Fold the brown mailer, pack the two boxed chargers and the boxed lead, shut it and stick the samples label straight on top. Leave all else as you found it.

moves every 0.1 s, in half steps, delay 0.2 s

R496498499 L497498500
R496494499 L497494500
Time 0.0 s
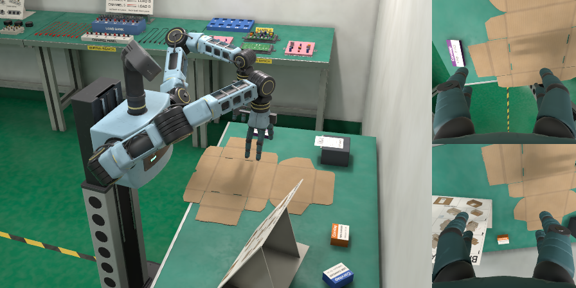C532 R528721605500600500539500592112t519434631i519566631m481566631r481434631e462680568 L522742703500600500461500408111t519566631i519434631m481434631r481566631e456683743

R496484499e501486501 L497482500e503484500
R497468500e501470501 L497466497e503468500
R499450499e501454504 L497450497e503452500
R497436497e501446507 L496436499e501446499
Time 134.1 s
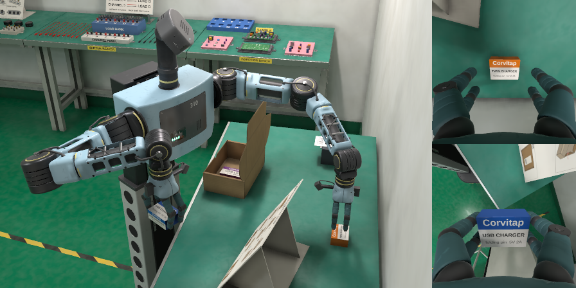C532 R457723521500600500570500429068t519457631i519542631m481542631r481457631e382684519 L594775574501600500525500597088t519552631i519448631m481448631r481552631e568696642

Rt500511500 L500560503
Rt500513500i500479498m500479498r500521498 L500532503
Rt500514499i500477497m500477497r500523497
Ri500476497r500524497 Lt500494500i500506500m500506500r500495500
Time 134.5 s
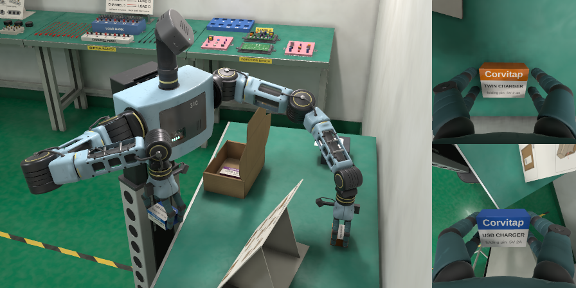C532 R457723521500600500570500429068t519457631i519542631m481542631r481457631e382684519 L595791574499600501525500597088t519552631i519448631m481448631r481552631e565704637

Rt500515499m500476496 Lt500496501i500505501m500505501
Rt500514499 Lt500485500i500523500m500523500r500478500
Ri500477497m500477497r500523497 Lt500495500i500505500m500504500r500496500
Lt500496499i500498499m500498499r500501499
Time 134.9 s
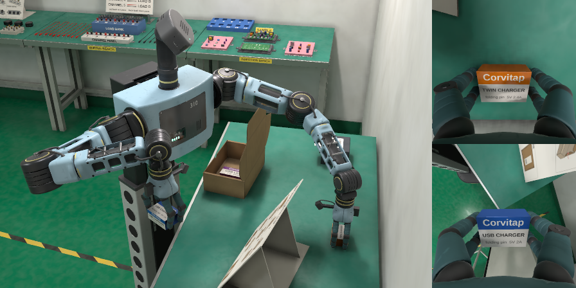C532 R457723521500600501570500429068t519457631i519542631m481542631r481457631e382684519 L595793574500600500525500597081t519548631i519451631m481451631r481549631e565705637

Rt500513500i500478498m500479498r500522498 Lt500489499i500517498m500517498r500481498
Lt500476497i500539492m500539492r500461492
Lt500467493i500553483m500552483r500449483
Rt500514499i500476497m500477497r500523497 Lt500473496i500543489m500543489r500457489
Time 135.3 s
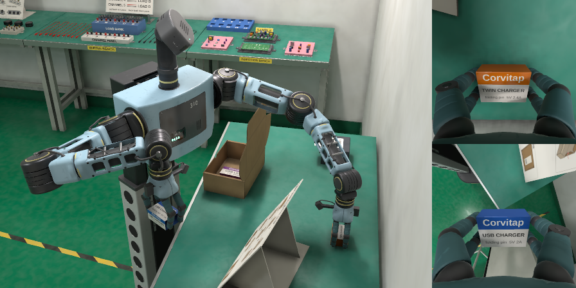C532 R457723521500600501570500429068t519457631i519542631m481542631r481457631e382684519 L595793574500600500525500597072t519543631i519455631m481455631r481545631e565705637

Rt500516499i500474496m500474496r500526497 Lt500480497i500533493m500533493r500467493
Ri500473495m500473495r500527496 Lt500487499i500523497m500523497r500477497
Ri500473496m500474496 Lt500491500i500517499m500516499r500483499
Ri500474496r500526497 Lt500494500i500513499m500512499r500487499
Lt500495501i500511500m500511500r500489500
Rt500515499i500476496m500476496r500524497 Lt500491500i500516499m500516499r500484499
Lt500488500i500521498m500521498r500479498
Lt500482499i500529496m500528496r500471496
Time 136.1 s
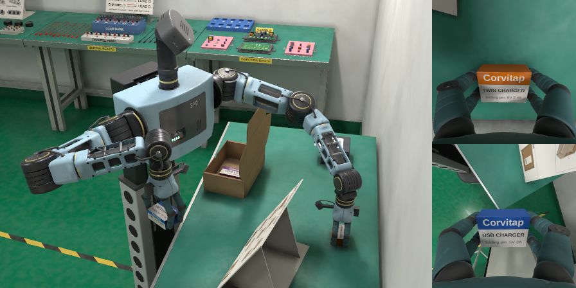C532 R457723521500600501570500429068t519457631i519541631m481541631r481457631e382684519 L595793574500600500525500597069t519543631i519457631m481457631r481543631e565705637

Rt500514499i500477497m500477497 L497496500t500482498i500529495m500529495r500470495
Lr500471495
Rr500523497 Lt500484498i500527496m500527496r500473495
Lt500486499i500525497m500524497r500475496
Lt500487499i500522497m500522497r500478497
Rm500478497 Lt500489500i500520498m500519498r500480498
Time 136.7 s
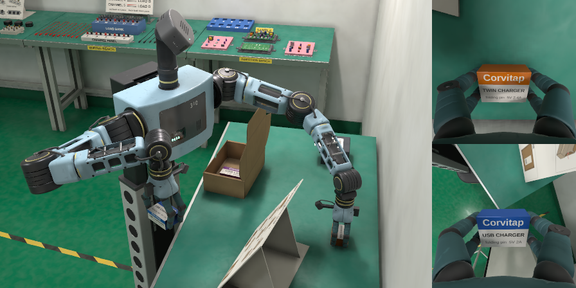C532 R457723521500600501570500429068t519457631i519541631m481541631r481457631e382684519 L595792574500600500525500597068t519542631i519458631m481458631r481542631e565705637

Li500519498m500518498r500481498
R521508501 L497474503500504500500t500490500i500518499m500517499r500482499
R561528501 L497430503500512500500t500488499i500520498m500520498r500480498
R598544500 L499396501500532500500t500487499i500522497m500522497r500478497
R620556500 L500386503500560500500t500485499i500524497m500524497r500475497
R627560501 L500390503500584500500t500486499r500476497e510446524
R630560501 L500394503500596500500i500523497m500523497r500477497e507450518
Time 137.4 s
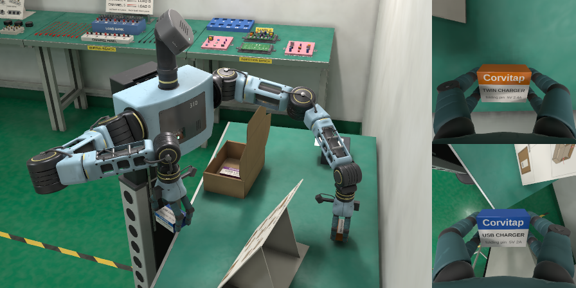C532 R465726521499600501570501429068t519457631i519541631m481541631r481457631e389681515 L595784574500600500531500595068t519542631i519458631m481458631r481542631e566701640

R630560501 L499394504501602501500t500487499i500522497m500522497r500478497e504456513
R630560501 L497396503501604501500e502460510
R608550502 L497396503501604501500t500488500i500521498m500521498r500479498e500462506
R568532502 L497396500500604500500i500520498m500520498e499462504
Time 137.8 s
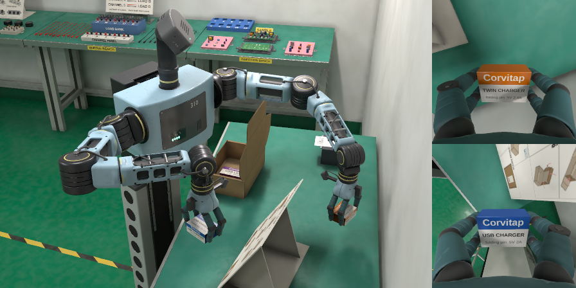C532 R486736520498600501570502429068t519457631i519541631m481541631r481457631e411679510 L595767574501600499573500569068t519542631i519458631m481458631r481542631e568692644

L497396503500604500500r500480498e499464501
L496396501500604500500t500487499i500522498m500521498r500478497e496464499
L494396503501602499500t500486499i500524497m500523497r500476497
L496398501501602499500t500485499i500525497m500524497r500475496
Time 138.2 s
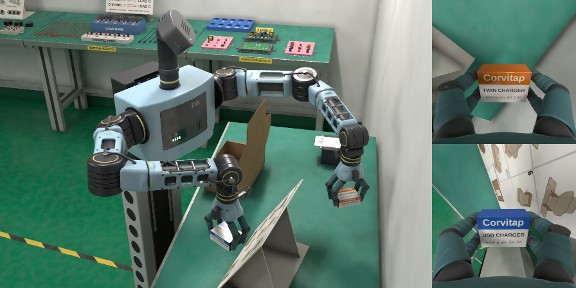C532 R500742520499600501570502429068t519457631i519541631m481541631r481457631e424680510 L596752574500600499597500524068t519542631i519458631m481458631r481542631e568686646

R499500501499500499500 L499398501501602499500i500524497
L499400501501602501500t500486499m500523497r500476497
L499416501501584501500
L496444501500554500500t500487499i500522497m500522497r500478497
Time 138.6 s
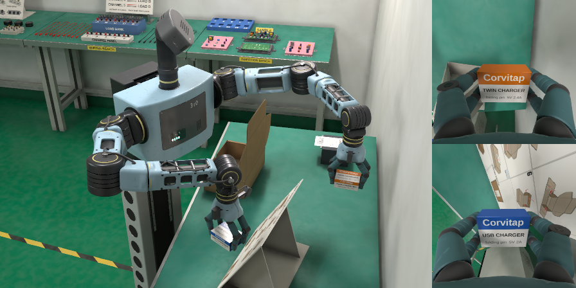C532 R500743520500600500570500429068t519457631i519541631m481541631r481457631e424680510 L595733574500600499592500460068t519542631i519458631m481458631r481542631e568680646

L496474501
R499498501
Lt500488499m500521498r500479497
Li500521498
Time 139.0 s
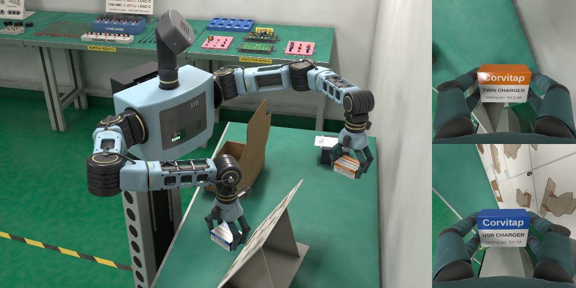C532 R500743520500600500570500429068t519457631i519541631m481541631r481457631e424680510 L595723574500600500571500429068t519542631i519458631m481458631r481542631e567677645

hold
Lm500520498r500479498
R496498501 Li500520498r500480498
R494498500
Lt500489499i500519498m500519498r500481498
hold
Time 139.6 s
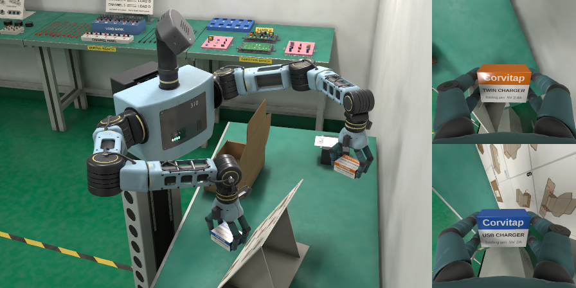C532 R500743520500600500570500429068t519457631i519541631m481541631r481457631e424680510 L595723574500600500570500429068t519542631i519458631m481458631r481542631e567677645

L496498501t500489500m500518499
Li500518498
Lt500490500r500482498
hold
Lt500488500i500521498m500520498r500479498 B496502502
Lm500521498 B488505507
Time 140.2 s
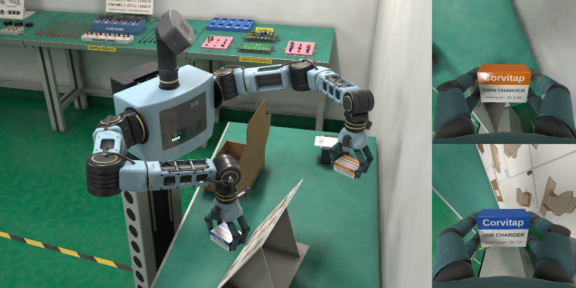C532 R500743520500600500570500429068t519457631i519541631m481541631r481457631e424680510 L595723574500600500570500429068t519543631i519458631m481458631r481542631e567677645

B479508512
Lt500487499i500522497m500522497r500478497 B470511516
Lt500486499i500524497m500523497r500476497 B462514520
B456516524
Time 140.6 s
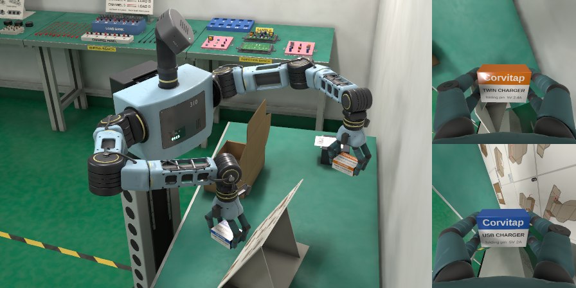C532 R500743523500600501571500430068t519457631i519541631m481541631r481457631e424680514 L595723578500600500571500430068t519543631i519458631m481458631r481542631e564677653

L499500504i500523497r500477497 B450518528
Lt500487499m500522497 B444520531
Li500522498m500521498r500478497 B440521533
B437522534
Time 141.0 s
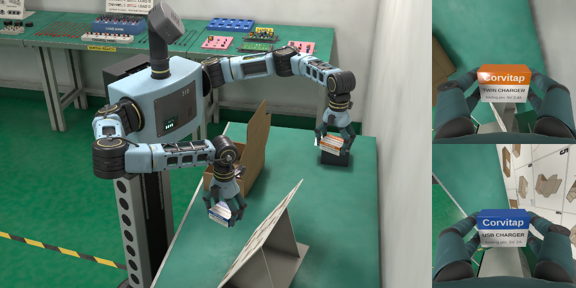C532 R499743545500600500576500435068t519457631i519541631m481541631r481457631e424680531 L590722606500600500576500435068t519542631i519458631m481458631r481542631e554677679

Lt500488499i500521498m500520498r500479498 B435523535
Li500520498r500480498 B435523536
Lt500489500m500519499 B436523536
Li500519498r500481498 B437522535
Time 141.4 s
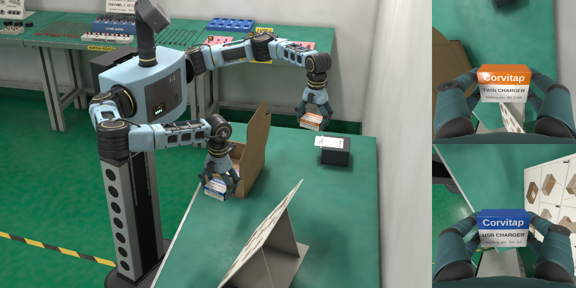C532 R494743580500600500583500444068t519457631i519541631m481541631r481457631e421680555 L577723651500600500583500444068t519542631i519458631m481458631r481542631e536677715

B440521533
B444520530
Lt500487499i500522497m500522497r500478497 B450518527
Lt500486499i500524497m500523497r500477497 B456516524
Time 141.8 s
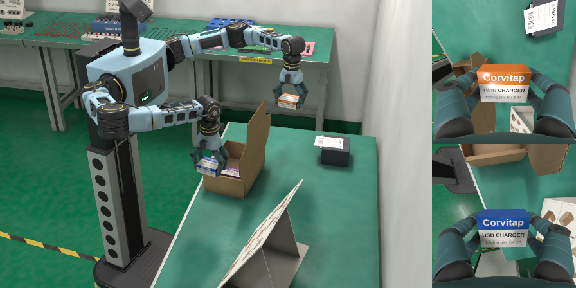C532 R486743611500600500588500453068t519457631i519541631m481541631r481457631e417680578 L562723691500600500588500453068t519543631i519458631m481458632r481542631e513677750

B463514521
Li500523497 B470511516
Lt500487500i500522498m500521498r500478498 B479508512
B488504507
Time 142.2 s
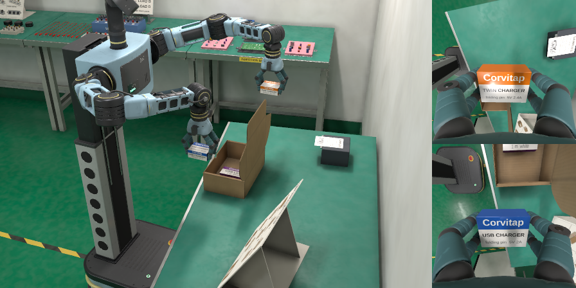C532 R478743633500600500591500460068t519457631i519541631m481541631r481457631e412680595 L548723718500600499591500460068t519542631i519458631m481458631r481542631e495677773

Lt500488500i500521498r500479498
Lt500487499i500523497m500522497r500478497
Lt500485499i500525497m500525497r500475497
Li500526496r500474496
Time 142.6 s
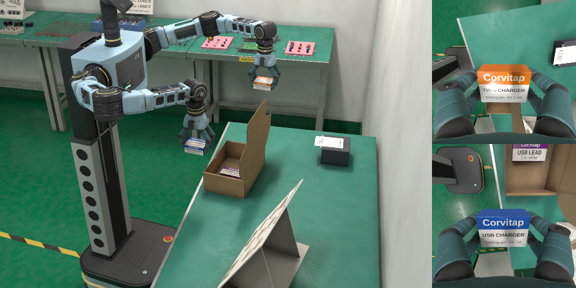C532 R476743640500600500592500462068t519457631i519541631m481541631r481457631e410680600 L543723726500600499592500462068t519542631i519458631m481458631r481542631e489677780

Li500525497
Lm500524497r500475497
Li500524497r500476497
hold
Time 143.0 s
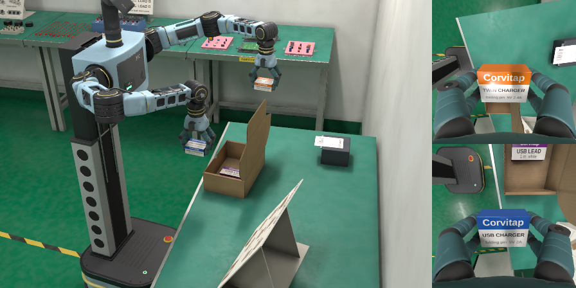C532 R476743639500600500592500462068t519457631i519541631m481541631r481457631e410680600 L543723725500600500592500462068t519542631i519458631m481458631r481542631e489677780

hold
hold
hold
R533528515
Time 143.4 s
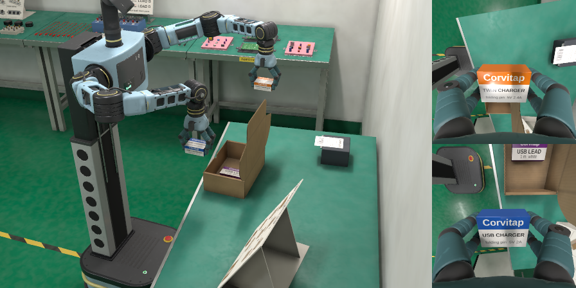C532 R476743639500600500592500462068t519457631i519541631m481541631r481457631e410680600 L543723726500600500592500462068t519542631i519458631m481458631r481542631e489677780

R568558530t500512500i500480498m500480498r500521498
R597584541t500511500i500481498m500482498r500519498 Lt500486499i500523497m500523497r500477497
R608592547t500510500i500482499m500483498r500518499
R611594547t500511500
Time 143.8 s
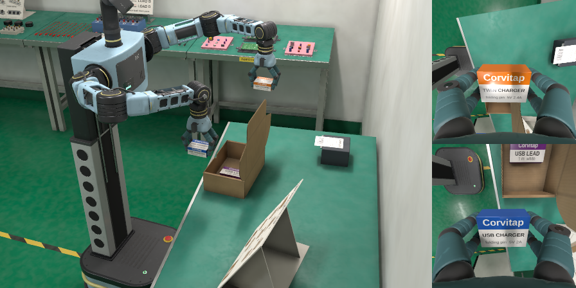C532 R480746641500600500592500462068t519457631i519541631m481541631r481457631e415681602 L543722726500600500592500462068t519542631i519458631m481458631r481542631e489677780

R602588547t500513500i500479498m500480498r500521498
R573564535t500514499i500476497m500477497r500524497
Rt500515499i500475496m500476496r500525497 Lt500487499
Rt500516499i500474496m500475496
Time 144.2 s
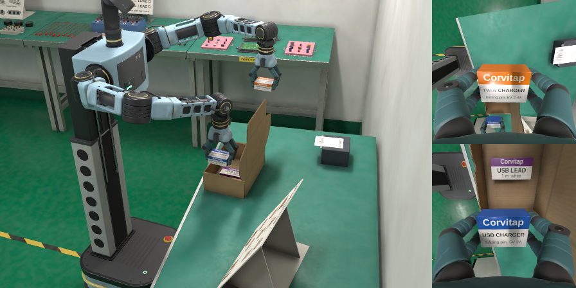C532 R498762648498600500592502462068t519457632i519542632m481542631r481457631e431690616 L543723726500600500592500462068t519542631i519458631m481458631r481542631e489677780

R501502501t500515499i500475496m500476496
Rt500514499i500477497m500478497r500523497
Rt500513499i500479497m500479497r500522497 Li500522498m500522498r500478497
R499520501t500512500i500480498m500481498r500520498e506508508
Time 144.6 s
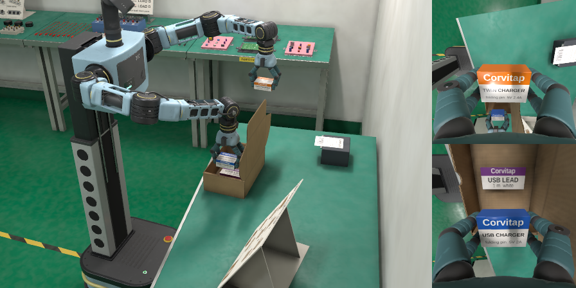C532 R503766650500600500592500462068t519457631i519541632m481541631r481457631e435693621 L543723726500600500592500462068t519542631i519458631m481458631r481542631e489677780

R501556501500498500500t500511500i500481498e510524518
R501590501m500482498r500519498
R500608500t500513500i500480498m500480498r500521498
R499606501t500514499i500477497m500478497r500523497
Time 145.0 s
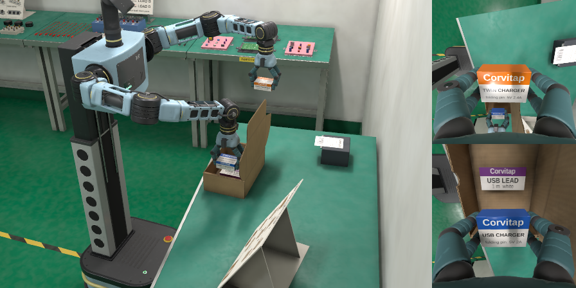C532 R504769651500600500593500462068t519457632i519541632m481541631r481457631e435694621 L543723726500600500592500462068t519542631i519458631m481458631r481542631e489677780

R497592500t500515499m500477497r500524497
R496568501t500507500i500488499m500488499r500512499
R496538499t500499500i500501500m500501500r500499500
R496516499t500498500i500502500m500502500r500498500
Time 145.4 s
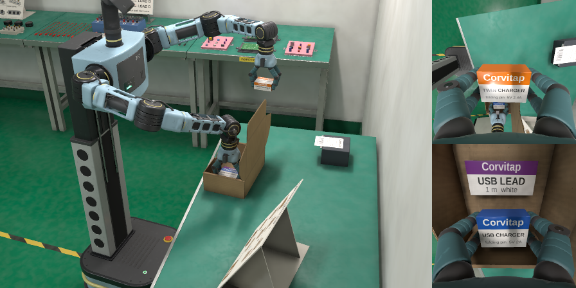C532 R504785651499600500593501462068t519457632i519541632m481541631r481457631e437703626 L543723726500600500592500462068t519542631i519458631m481458631r481542631e489677780

Rt500496500i500504500m500504500r500496500
Rt500496500i500504500m500504500r500496500
Ri500503500m500503500
Rt500499500i500503500m500504500
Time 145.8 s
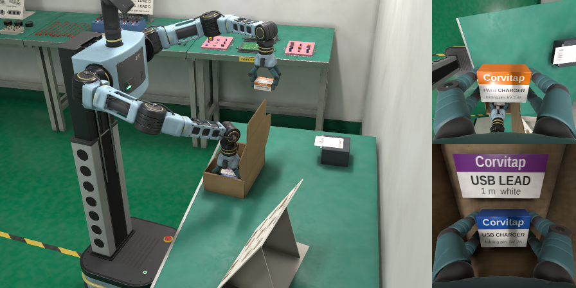C532 R504791651500600500593500463074t519454631i519544631m481544631r481454631e437706627 L543723726500600500592500462068t519542631i519458631m481458631r481542631e489677780

hold
Ri500502500
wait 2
R497448500 L452520495t500489499i500519498m500519498r500481498
R494398500t500499499e495440473 L405542491t500490500i500517499m500517499r500483498
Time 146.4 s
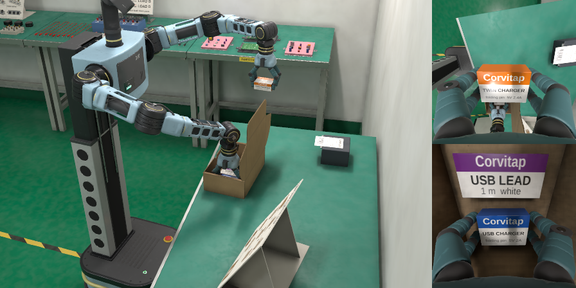C532 R504791651500600500593500463080t519452631i519548632m481549631r481451631e437706627 L543723726500600500592500462068t519542631i519458631m481458631r481542631e489677780

R479360493 L370558490t500491500i500516499m500516499r500484499
R456358485 L356562490t500492500i500515499m500515499r500485499
R418388470 L351566486t500491500i500516499r500484499e486518548
R385424455 L358568476t500490500i500518499m500517499r500482499
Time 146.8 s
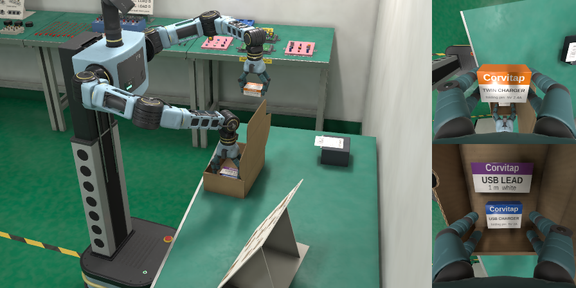C532 R503776650501600500593499462081t519451631i519549632m481549631r481451631e436699623 L530730724501600500592499462069t519543631i519458631m481458631r481543631e488679788

R361456445 L391570446t500489499i500519498m500518498r500481498
R358474445e392474413 L431568413500498503500m500519498
R393486460e419482443 L482562384t500488499i500520498r500480498
L523554371t500489500i500518499m500518499r500482498
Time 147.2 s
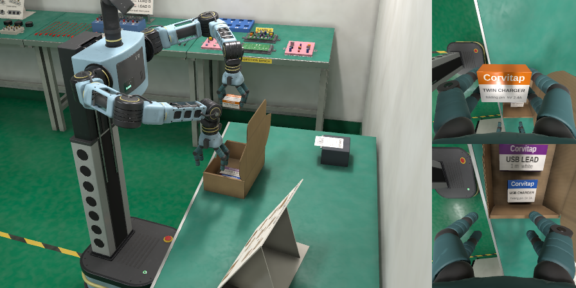C532 R488764645501600500593499463082t519451631i519549632m481549631r481451631e423689608 L511739721501600500592499462069t519543631i519458631m481458631r481543631e486682794

L547554367t500491500i500516499m500516499r500484499
L554562371t500492500i500515499m500514499r500485499
R496498501 L544586395i500514499e500548371
L529604425i500515499m500515499e492554405
